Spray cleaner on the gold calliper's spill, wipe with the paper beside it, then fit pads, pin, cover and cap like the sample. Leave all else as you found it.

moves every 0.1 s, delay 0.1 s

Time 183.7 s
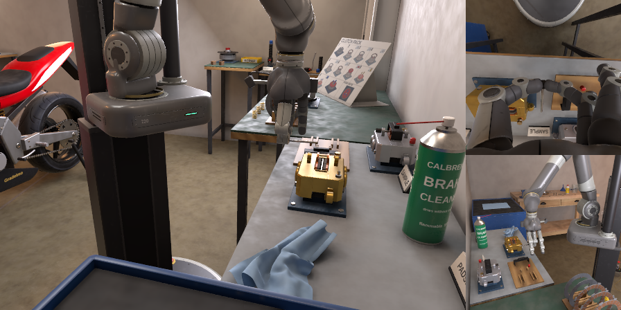C522 R534569452500600501528499596002t500486658i530603672m500512660r470601673e470428468

R466499458i500494503r500496502
R473500468
R482501478i500496501r500497502
R491500489
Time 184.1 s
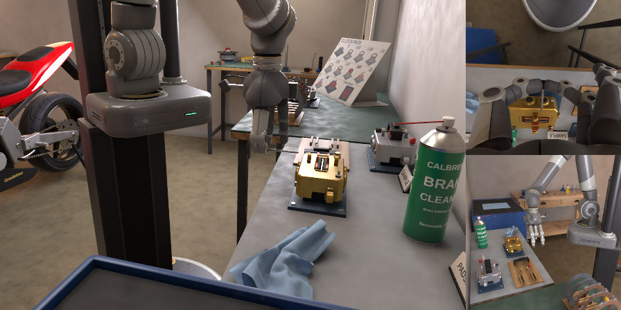C522 R521568435500600501528499596001t500486658i530597675m500511660r470597675e463426467

hold
R500500500
hold
R502500500
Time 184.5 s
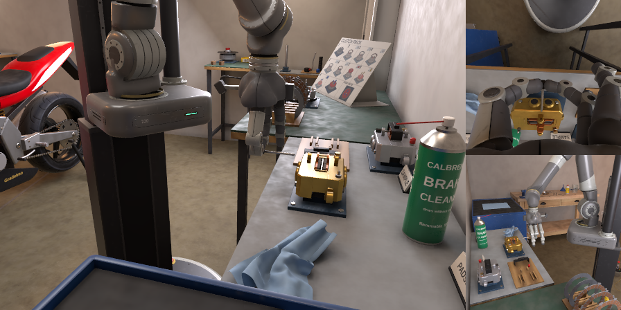C522 R520568434499600500528500596001t500486658i530595675m500511660r470596676e462426466

R507500498
R512501496
R512501496
R511500497
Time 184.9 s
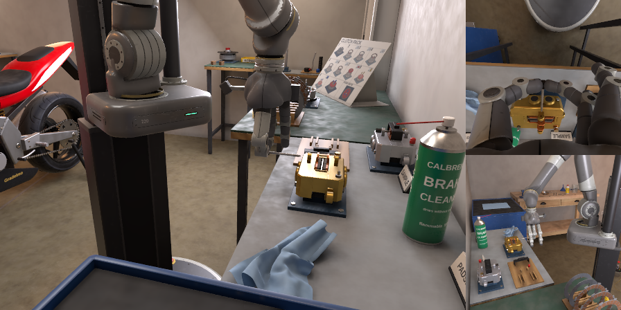C522 R523569432499600500528500596001t500486658i530595675m500511660r470596676e464427465

R509500497
R507500497
R504500498
hold
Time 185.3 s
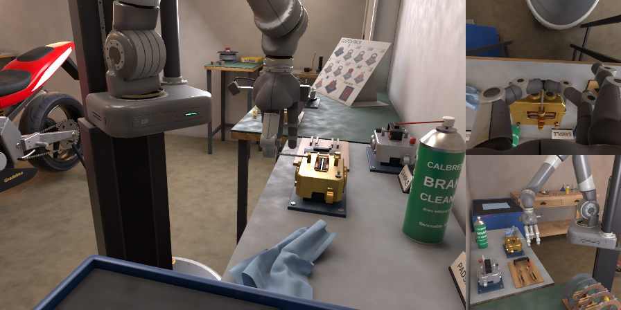C522 R527569431499600500528500596001t500486658i530595675m500511660r470596676e467428463

hold
R508500498
R515500496
R518500495e514505497
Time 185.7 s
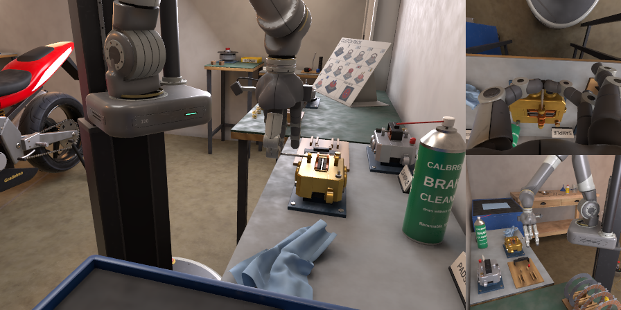C522 R529568431500600500528500596001t500486658i530595675m500511660r470596676e468428463

R519500495
R518500495
R518500494
R518500494
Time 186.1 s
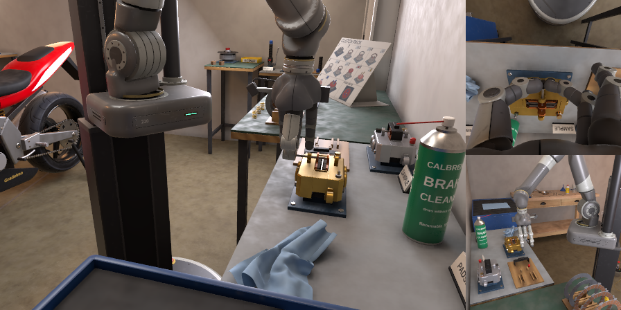C522 R537569428499600500528500596001t500486658i530595675m500511660r470596676e474430461

R516500495
R509500498
hold
hold
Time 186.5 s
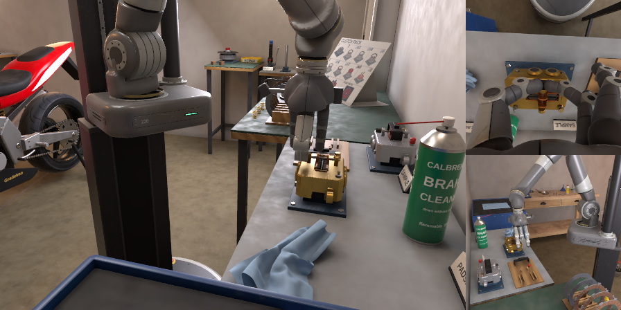C522 R542568427499600501528500596001t500487658i530595675m500511660r470596676e478432459

Rt500509495i500499501m500486492r500499500
Rt500503498i500500501m500495497r500499500
Rt500499500i500500499m500501500r500501500
R501498500t500498500i500500499m500502500r500501500
R501489502t500496500m500504500
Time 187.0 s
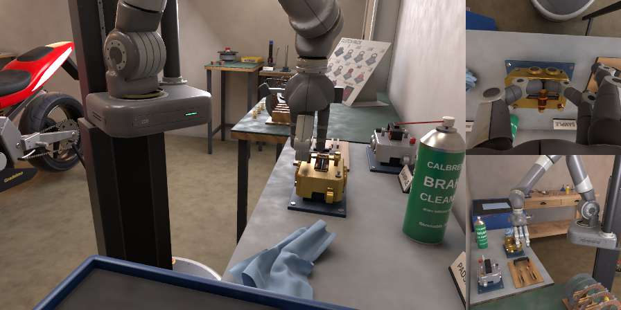C522 R543568427499600500528500596003t500486658i530595676m500512660r470596676e478432459

R503479506t500499500i500501500m500501500
R511481523500497500500t500495500i500507497m500505500r500506497
R519491541500495500500i500517492r500515491
R525499551499494500500i500522487r500517490
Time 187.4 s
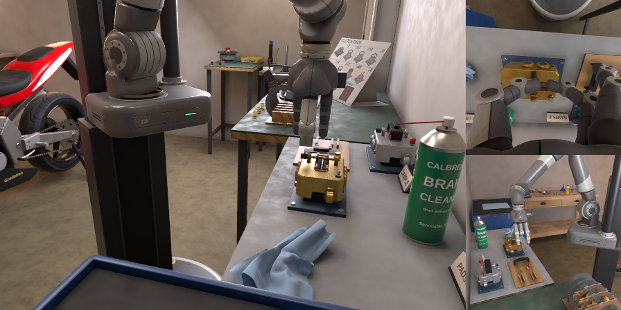C522 R546561434500600500525500597009t500483658i530598674m500516660r470598675e475430462

R526503554500495500500i500519488r500516490
R525508552500497500500i500514490r500515489
R525512548i500508493r500511491
R520512538i500505496
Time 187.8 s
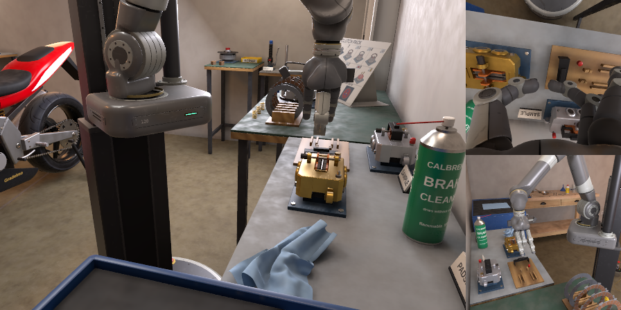C522 R557564457499600499520501598015t500480658i530621660m500518660r470619662e480432467

R513509525r500505496
R505504512
R502501503r500505496
hold
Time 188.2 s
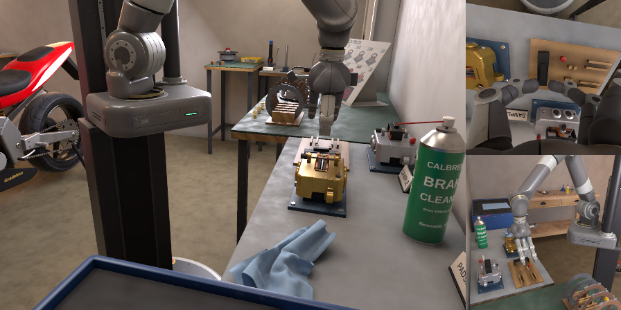C522 R562567466499600499520501598015t500480658i530625657m500518660r470623659e487434469

hold
R499507499501500499500r500501499
R498515499
R498519499
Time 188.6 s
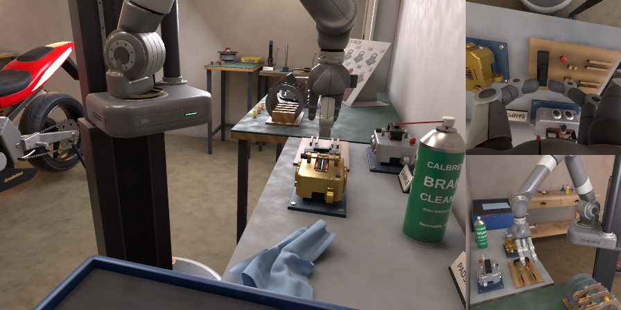C522 R562569466500600500520500598015t500480658i530624657m500518660r470623658e487435468

R498519499
R499516500
R500512500
R500507500
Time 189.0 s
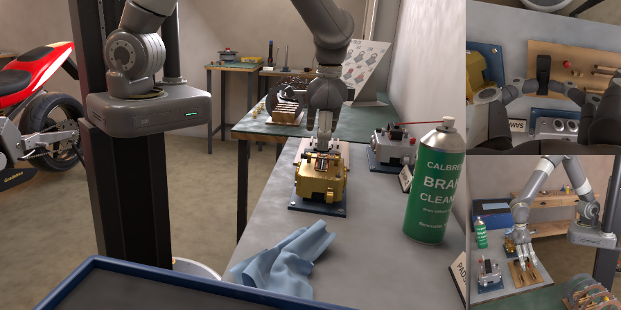C522 R562577466500600500520500598015t500480658i530624657m500518660r470623658e492437467

hold
hold
Rt500504500m500495500
Rt500505500
Rm500495500
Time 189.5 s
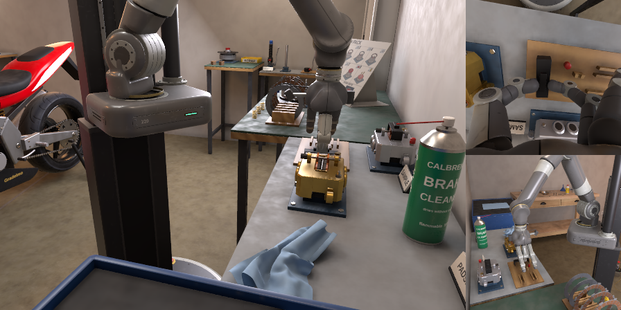C522 R562578466500600500520500598014t500480658i530624657m500518660r470623658e493438467

Rt500504500m500495500
Rt500504500m500495500
Rt500500499m500497498r500501499
Rt500501498i500498502m500495496r500499501
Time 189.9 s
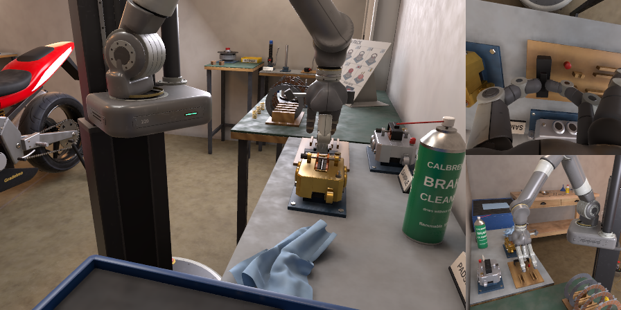C522 R562578466500600500520500598005t500484658i530624657m500513661r470623658e493438467

Rt500503498i500496503m500493496r500498502
Rt500504498i500496504r500497502
Rt500505498i500496503r500496503
Ri500494505m500493497r500496503
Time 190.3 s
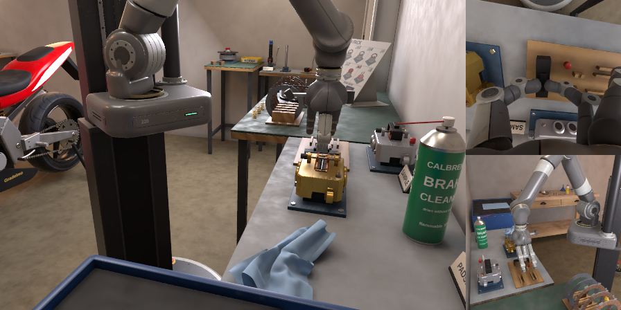C522 R562578466500600500520500598004t500484658i530620661m500512660r470620661e493438467

R500499499500499500500t500506497i500493505m500492496r500493505
R499491499500494500500i500493505m500491496r500492506
R499482498500487500500i500495504m500490495r500492505
R499477496500475499500t500507496i500494504m500489494r500493505e485492499
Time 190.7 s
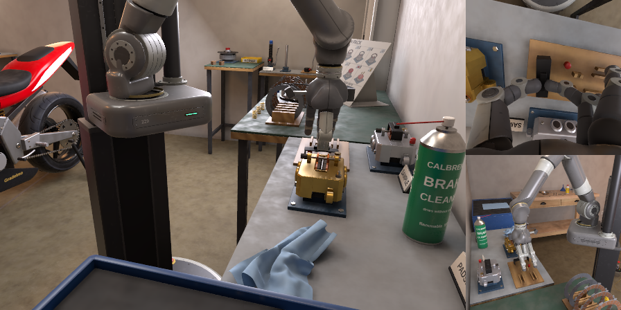C522 R562575466500600500513500599004t500484658i530613666m500512660r470613667e492437467

R498477494500466500500r500494504
R498479491500463500500t500508495i500498501m500488493r500493504
R498480488500462500500i500497502m500487493r500495503
R497481483500461500500t500509495i500495503m500486492r500496502
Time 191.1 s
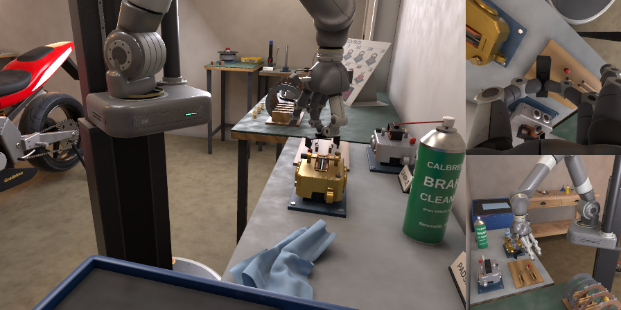C522 R561565462501600500463500593004t500484658i530608669m500512660r470605672e485434465

R496483480499463500500r500495502
R496489483499474500500
R498494489500484500500t500510494i500496502m500485491r500494503
R499496492500488501500i500496502r500496502
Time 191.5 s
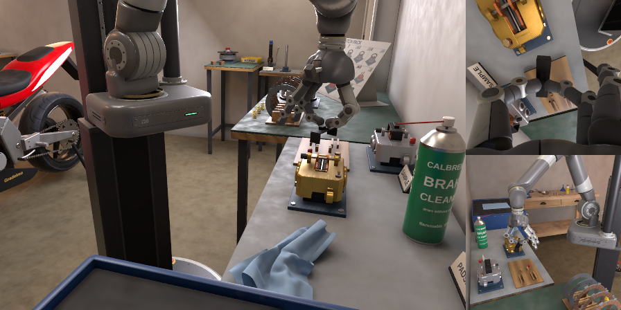C522 R559559455501600500425501566004t500484658i530603672m500512660r470599674e479432462

R499496491500489501500
R499495491500489500500i500496502r500498501
R498496491500490500500
R497497491500490500500i500496501e494501484
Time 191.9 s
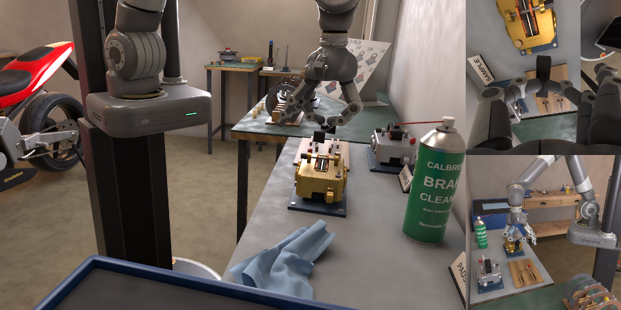C522 R559557451501600501414500551004t500484658i530599675m500512660r470596676e478432460

R498497490500491500500e492504473
R497498488500493500500i500497501m500485492r500499500e491506470
R497498489500493500500e491507469
R497498489500493500500e491508468
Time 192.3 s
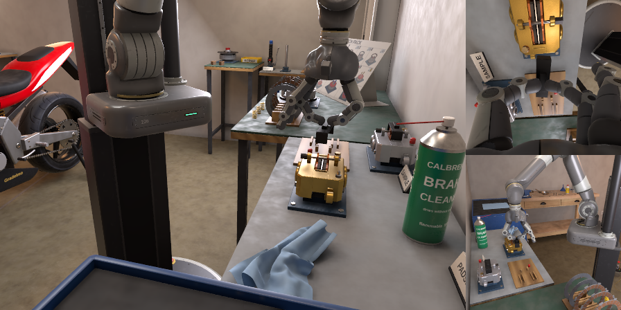C522 R558556447500600500408500540004t500484658i530595676m500512661r470595676e475433451

R498498488500494500500e491510467
R498498489500494500500e490513466
R497498487500494500500e489516464
R492501473e484521456
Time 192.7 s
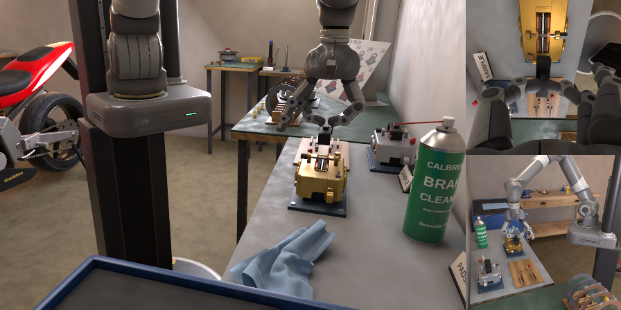C522 R557555442500600500405500530004t500484658i530595676m500512661r470594676e471438436

R488505458500499500500e478529447
R489510459e480530453
R492513471e488524468
R496510486e495514484
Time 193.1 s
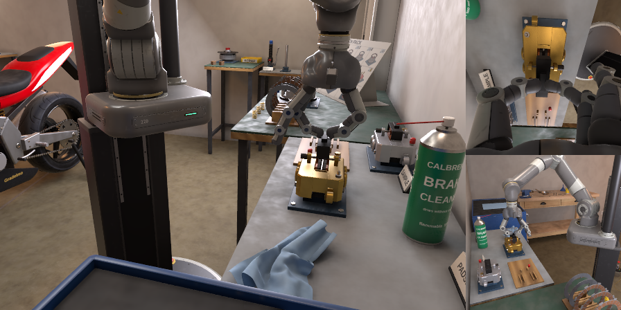C522 R552558426501600501404501528004t500484658i530595676m500512661r470594676e462449416

R499505496
hold
R500500501
Rm500484491r500501500
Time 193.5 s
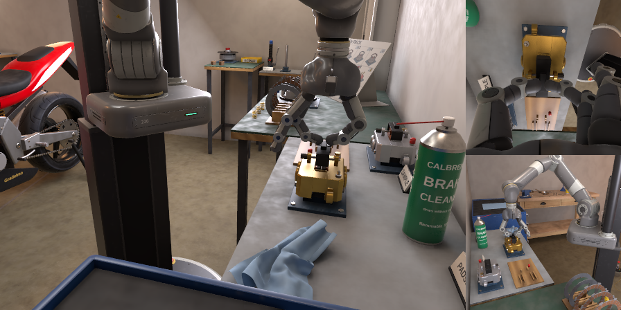C522 R552560424501600500404500528004t500484658i530595676m500512661r470594676e461453411

R500503501t500517488i500504498m500474481r500504498
R500508501500500501500t500520486i500505498m500470477r500505498
R501511501t500521485m500469476
R501512500t500522485m500468476r500503499
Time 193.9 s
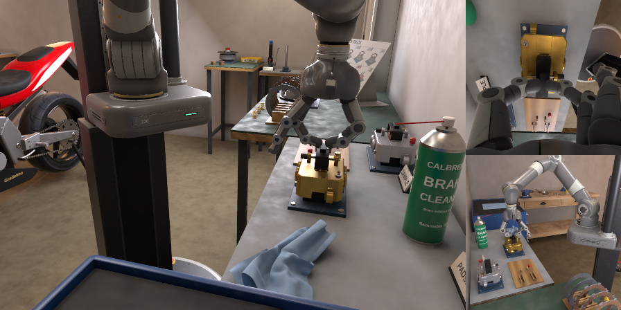C522 R552562424500600500404500528004t500484658i530598675m500512661r470598674e462453411

R499513500m500467476
R499517500m500466475
R499518501
R499517501
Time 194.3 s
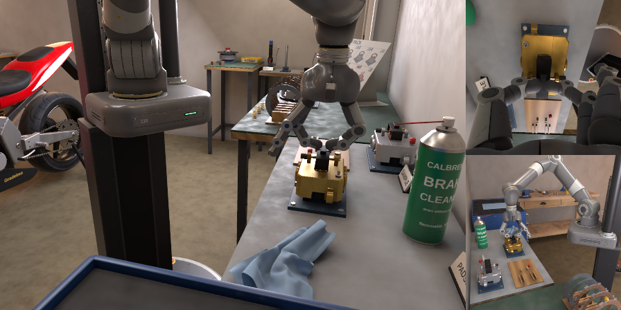C522 R552563424501600500404501528005t500485657i530600674m500513659r470600674e463454411

Rt500523486i500499500m500464475r500498501
hold
Rt500521487m500466477
R499510501t500510495m500483492r500500499
R499501501t500499500i500501500m500499500r500501499
R499498501t500498500m500501500
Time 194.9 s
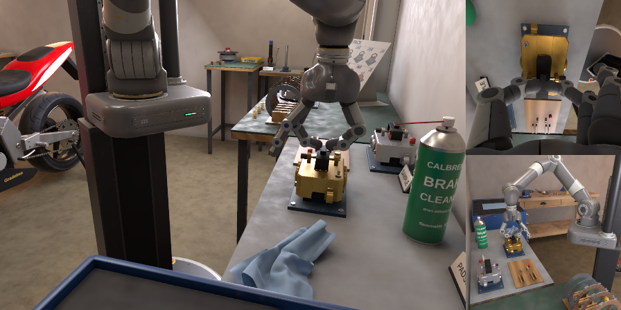C522 R552563424500600500404500528005t500484657i530599674m500512659r470598674e463454411

Rt500497499m500503500
R500490502t500497499m500504500r500501500
R500480503t500498500i500507496m500504500r500508496e493500497
R501480519500503500500t500498501i500516490r500516491e497502497
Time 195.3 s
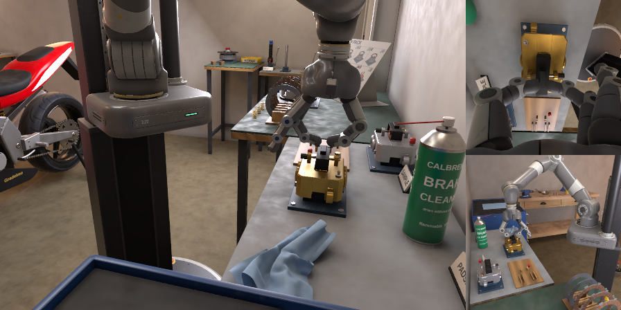C522 R552560424500600500404500528010t500482657i530600674m500515659r470600673e462453412

R503490540500508500500i500516490m500502501r500518488e508496505
R505500555499511500500i500516489r500515489e518493512
R506506560500511500500i500511491m500501501r500510492
R505513558500508500500i500508493r500507495
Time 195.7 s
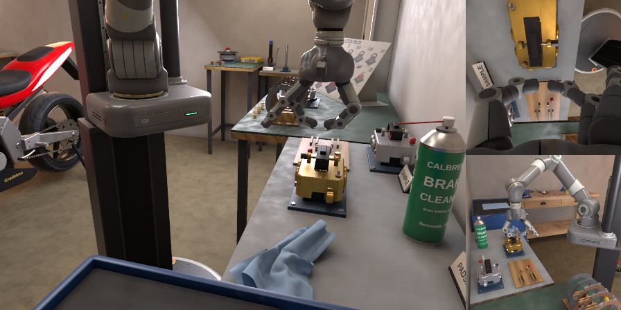C522 R553557443500600499408500540013t500480658i530618663m500517660r470619662e465452414

R506520556i500505496
R506525555r500502498
R506527552i500501499
R505523542r500503497
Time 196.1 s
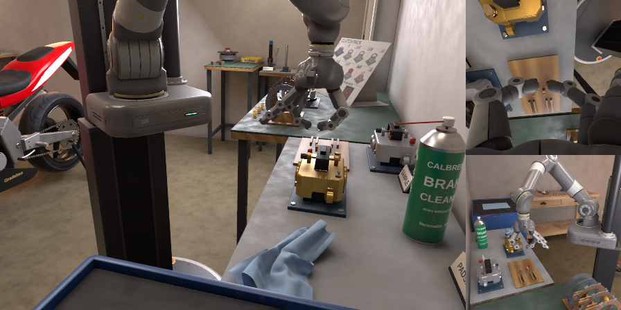C522 R556566468499600499411500545014t500480658i530625657m500517660r470622659e480452420

R504517530e523511505
R502509516i500504496
R500503505i500505496
hold
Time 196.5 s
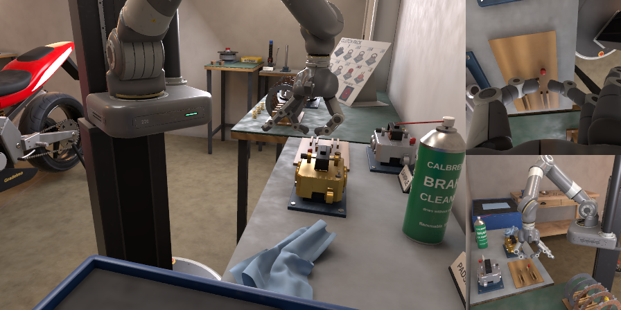C522 R558572479500600499410500545014t500480658i530621660m500518660r470622659e491456424

hold
R500508499i500501499
R500516499501500499500
R500519500
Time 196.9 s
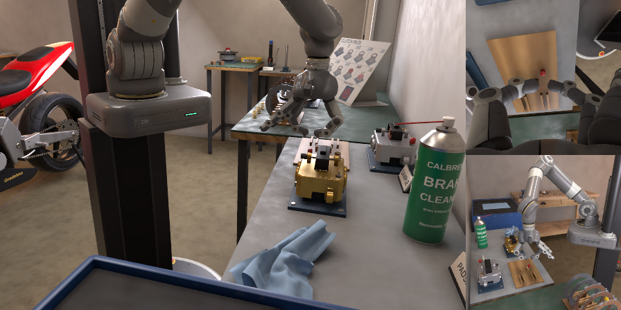C522 R558575479500600500410500544014t500480658i530625657m500518660r470623659e491457423

R500519500
R500516500
R500513499
R500507500
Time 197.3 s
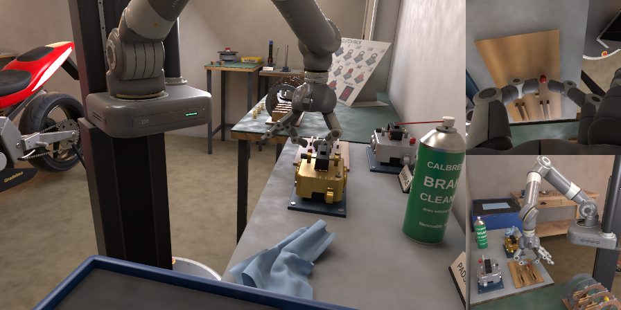C522 R558582479501600500410500544014t500480658i530625657m500518660r470623659e495461422

hold
hold
Rt500504500m500496500r500502498
Rt500505500m500495500
Rm500495500
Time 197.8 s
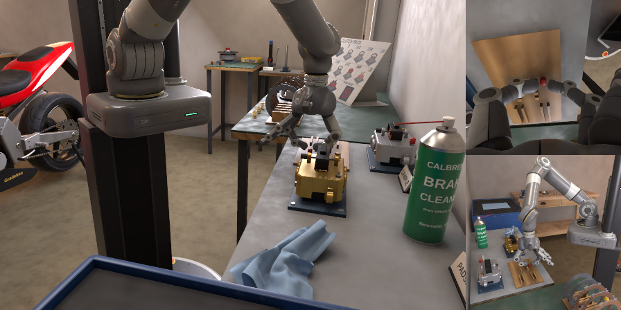C522 R558583479501600500410500544013t500481658i530625657m500517660r470622659e496461422

Rt500504500m500495500
Rt500504500m500495500
Rt500501499i500499501m500496498
Rt500505496i500495504m500489493r500499500
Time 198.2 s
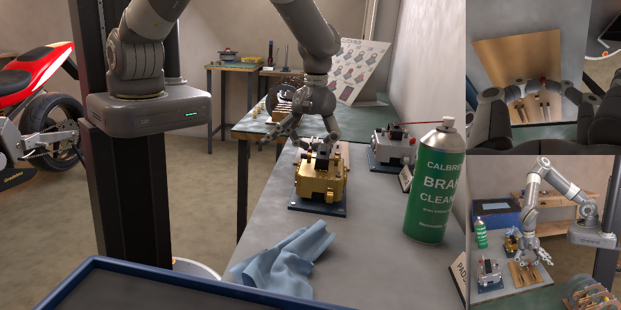C522 R558583479501600500410501544005t500484658i530625657m500513661r470622660e496461422

Rt500509493i500493506m500483488r500496504
Rt500511493i500493506m500482488r500493506
Rt500512493i500492506m500481488r500493505
Ri500492506r500493505
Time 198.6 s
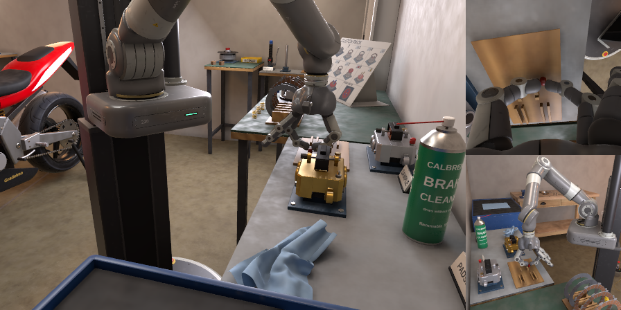C522 R558583479501600500410501544005t500484658i530619662m500512660r470617664e496461422

Ri500492506r500493504
Ri500492505r500493505
Ri500492505r500493504e500504496
Rr500493504e501510490
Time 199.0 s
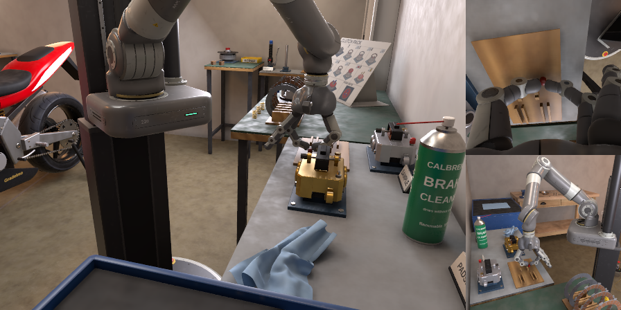C522 R558583479501600500410501544005t500484658i530610669m500512660r470608670e496461422

Ri500493504r500498501e501515486
Ri500494503r500497501e501517485
Rr500497501e501518485
Ri500496502e501519485
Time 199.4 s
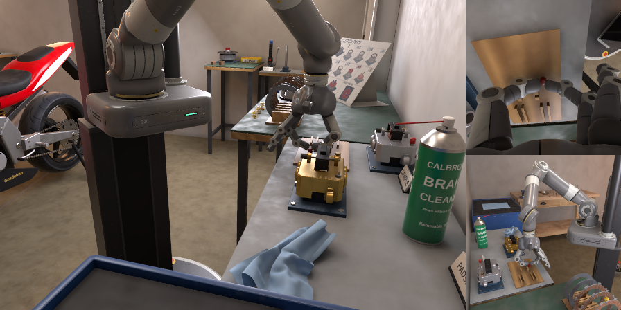C522 R558583479501600500410501544005t500484658i530602673m500512660r470603673e496467417

R500499499i500496502r500496502e500518486
R499490498r500495502e496506492
R499479495500499500500e490493497
R500473480500498500500
